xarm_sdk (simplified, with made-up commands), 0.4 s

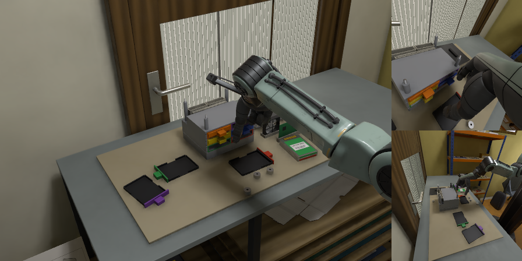R 687 138 109, 19 16 -97, 65 -76 0, 50, tips 20 9 149, 19 104 150, 8 52 90, -13 48 79. Base. Camera -113 491 654, 82 -22 -53, -29 -95 -6
arm.set_servo_cartesian([686.9, 137.8, 109.0, 179.9, -14.6, 40.6])
arm.set_gripper_position(369)
arm.move_thumb(19.5, 8.9, 148.8)
arm.move_index(19.4, 103.6, 150.1)
arm.move_middle(8.1, 52.3, 89.7)
arm.move_ring(-13.5, 48.1, 79.4)
base.move(0.0, 0.0, 0.0)

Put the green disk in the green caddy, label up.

arm.set_servo_cartesian([679.4, 99.6, 108.3, 179.7, -9.2, 67.0])
arm.set_gripper_position(368)
arm.move_thumb(19.4, 9.6, 148.7)
arm.move_index(19.8, 103.0, 149.6)
arm.move_middle(8.1, 52.3, 89.8)
arm.move_ring(-13.5, 48.1, 79.1)
base.move(0.2, 0.0, 0.0)
